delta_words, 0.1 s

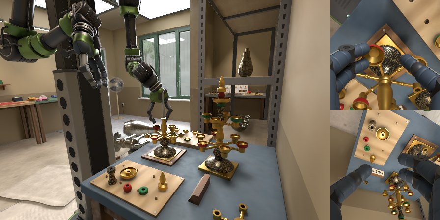R -216 6 511, 22 98 -1, 3 0 100, 35, tips 0 -26 145, 12 25 146, -12 25 146. L -32 191 738, -1 100 2, 98 1 17, 40, tips 0 29 145, 12 -28 147, -12 -28 146. Base. Camera 333, -1 19 98, 100 3 0

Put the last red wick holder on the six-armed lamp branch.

R right 0 open 1t500500500i500500500m500499500 L right 45 down 16 away 40 ccw 7 open 1t500500500i500500500m500500500 B500500500
